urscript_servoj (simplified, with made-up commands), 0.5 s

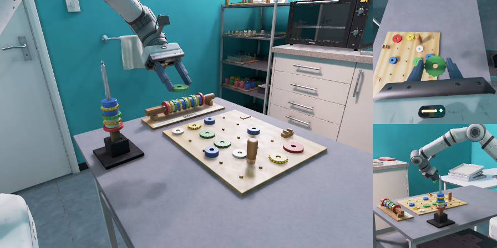R joints -36 40 78 -37 89 -49, 583 219 214, 7 -70 -71, -100 -9 -1, 53. Torso joints 443. Base. Camera 227 -328 389, 51 75 -42, 81 -58 -4
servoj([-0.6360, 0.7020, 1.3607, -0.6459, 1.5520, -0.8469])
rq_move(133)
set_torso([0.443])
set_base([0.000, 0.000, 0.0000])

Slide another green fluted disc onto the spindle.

servoj([-0.7815, 0.5067, 1.4472, -0.6589, 1.6235, -0.9415])
rq_move(156)
